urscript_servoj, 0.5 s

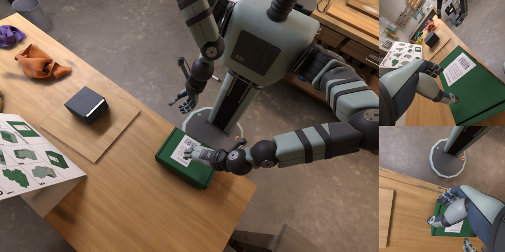R joints 140 12 49 135 48 -12 -125, 374 -143 175, 62 -43 -66, -54 37 -75, 51, tips 13 8 105, 18 71 105, 3 72 105, -11 72 103. L joints 116 26 48 97 17 -26 -86, 488 39 146, -6 -2 -100, -16 99 -1, 68, tips 12 1 104, 17 -79 105, 3 -80 105, -11 -80 102. Torso joints 763. Base. Camera 718 62 805, -42 -17 -89, -55 83 11
servoj([2.4451, 0.2020, 0.8541, 2.3480, 0.8440, -0.2091, -2.1794]) # right
rq_move(93) # right
set_thumb([0.013, 0.008, 0.105]) # right
set_index([0.018, 0.071, 0.105]) # right
set_middle([0.003, 0.072, 0.105]) # right
set_ring([-0.011, 0.072, 0.103]) # right
servoj([2.0172, 0.4578, 0.8329, 1.6943, 0.2942, -0.4460, -1.4965]) # left
rq_move(39) # left
set_thumb([0.012, 0.001, 0.104]) # left
set_index([0.017, -0.079, 0.105]) # left
set_middle([0.003, -0.080, 0.105]) # left
set_ring([-0.011, -0.080, 0.102]) # left
set_torso([0.763])
set_base([0.000, 0.000, 0.0000])

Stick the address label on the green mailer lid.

servoj([2.4424, 0.2023, 0.8515, 2.3440, 0.8437, -0.2090, -2.1833]) # right
rq_move(0) # right
set_thumb([0.013, -0.011, 0.103]) # right
set_index([0.018, 0.089, 0.105]) # right
set_middle([0.003, 0.090, 0.105]) # right
set_ring([-0.011, 0.090, 0.102]) # right
servoj([2.1815, 0.6492, 0.7457, 1.8496, 0.3337, -0.5150, -1.5605]) # left
rq_move(0) # left
set_thumb([0.013, 0.011, 0.103]) # left
set_index([0.017, -0.089, 0.104]) # left
set_middle([0.003, -0.089, 0.105]) # left
set_ring([-0.011, -0.090, 0.102]) # left
set_base([0.000, 0.000, 0.0003])
